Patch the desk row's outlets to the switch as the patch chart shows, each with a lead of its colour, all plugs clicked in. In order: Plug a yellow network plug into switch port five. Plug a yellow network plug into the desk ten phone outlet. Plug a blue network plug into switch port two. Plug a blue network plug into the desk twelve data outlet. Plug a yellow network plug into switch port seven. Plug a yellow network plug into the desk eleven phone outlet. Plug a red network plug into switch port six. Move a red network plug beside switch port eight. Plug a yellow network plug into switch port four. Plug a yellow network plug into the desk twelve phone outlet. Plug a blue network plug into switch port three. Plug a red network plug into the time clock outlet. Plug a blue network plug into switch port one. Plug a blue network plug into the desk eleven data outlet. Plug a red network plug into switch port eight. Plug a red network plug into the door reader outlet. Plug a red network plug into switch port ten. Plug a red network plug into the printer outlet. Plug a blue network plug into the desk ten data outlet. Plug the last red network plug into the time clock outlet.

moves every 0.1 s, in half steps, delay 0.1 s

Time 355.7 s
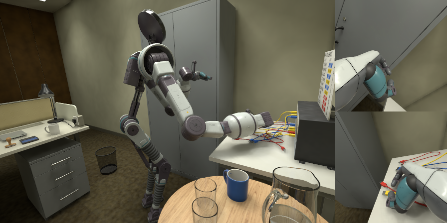C515 R626617536451569553569494572007t524538634i526578636m509554593e526583460 L587527589594534498498500400007t524461633i527422635m509446593e504592632

R482508502504512483500
R485512507t499501501i500498500
R493514507t499503502i500494500
R497514505t499501502i501494500
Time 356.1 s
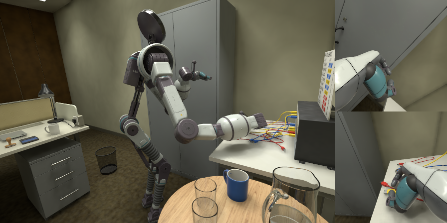C515 R623618536462572558573485567002t525543631i526577636m509554593e519586459 L586526589594534498498500400007t524461633i527422635m509446593e504592632

Rt498500502i501494499
R497512500i500499499
R493512495t498500503
R488510489t498500503
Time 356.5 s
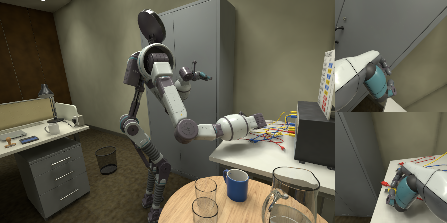C515 R623619536462572558573485567000t527545631i526574637m509554593e519586459 L587526589594534498498500400007t524461633i527422635m509446593e504593632

R483510483t498500503
R479510481t497493502i500499498
R486510485t497490502i500500498
R496508492t497490501i500500498
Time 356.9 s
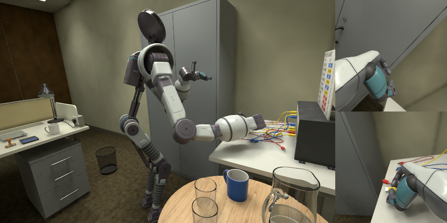C515 R620619533462572558573485567002t525543633i526577636m509554593e515585457 L587527589594534498498500400007t524461633i527422635m509446593e504593632

Rt500496501
Rt500499500i500501500
Rt501501500
Rt500502500
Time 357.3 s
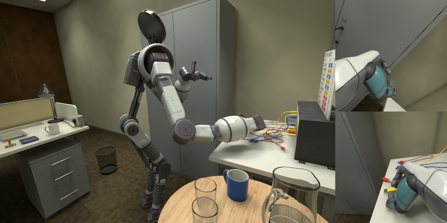C515 R620620532462572558573486567009t524537634i526578635m509554593e515585457 L587526589594534498498500400007t524461633i527422635m509446593e505593632

R500500500499500502500
R506502499489490512500t500501500
R510504500481482521500
R510504500486486517500
